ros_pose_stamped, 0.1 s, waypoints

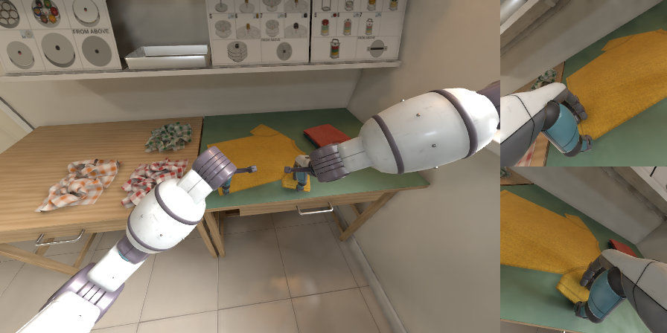R 620 -264 802, 0 0 -100, 97 -26 0, 35, tips 22 30 153, 29 86 155, 6 86 154. L 647 27 806, 1 -1 -100, -99 -16 -1, 35, tips 21 -30 153, 29 -86 154, 6 -86 155. Base. Head -9 46. Camera 235 -12 1322, 69 -10 -72, -15 -99 0
right_pose: {position: {x: 0.6205, y: -0.2640, z: 0.8025}, orientation: {x: -0.793, y: -0.610, z: 0.000, w: 0.002}}
right_gripper: {position: 0.0352}
right_thumb: {thumb_x: 0.0216, thumb_y: 0.0302, thumb_z: 0.1531}
right_index: {index_x: 0.0294, index_y: 0.0859, index_z: 0.1545}
right_middle: {middle_x: 0.0060, middle_y: 0.0857, middle_z: 0.1543}
left_pose: {position: {x: 0.6467, y: 0.0275, z: 0.8056}, orientation: {x: 0.763, y: -0.647, z: 0.006, w: 0.001}}
left_gripper: {position: 0.0353}
left_thumb: {thumb_x: 0.0211, thumb_y: -0.0302, thumb_z: 0.1529}
left_index: {index_x: 0.0295, index_y: -0.0858, index_z: 0.1544}
left_middle: {middle_x: 0.0058, middle_y: -0.0861, middle_z: 0.1547}
base: {forward: 0.0000, left: 0.0000, turn_left: 0.000}
head: {pan: -0.150, tilt: 0.799}

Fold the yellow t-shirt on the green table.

right_pose: {position: {x: 0.6205, y: -0.2640, z: 0.8005}, orientation: {x: -0.793, y: -0.610, z: -0.001, w: 0.002}}
right_gripper: {position: 0.0357}
right_thumb: {thumb_x: 0.0217, thumb_y: 0.0298, thumb_z: 0.1531}
right_index: {index_x: 0.0294, index_y: 0.0861, index_z: 0.1546}
right_middle: {middle_x: 0.0060, middle_y: 0.0850, middle_z: 0.1539}
left_pose: {position: {x: 0.6467, y: 0.0275, z: 0.8016}, orientation: {x: 0.760, y: -0.649, z: 0.001, w: 0.000}}
left_gripper: {position: 0.0356}
left_thumb: {thumb_x: 0.0209, thumb_y: -0.0301, thumb_z: 0.1529}
left_index: {index_x: 0.0294, index_y: -0.0860, index_z: 0.1544}
left_middle: {middle_x: 0.0055, middle_y: -0.0868, middle_z: 0.1547}
base: {forward: 0.0007, left: -0.0001, turn_left: 0.000}
head: {pan: -0.152, tilt: 0.799}
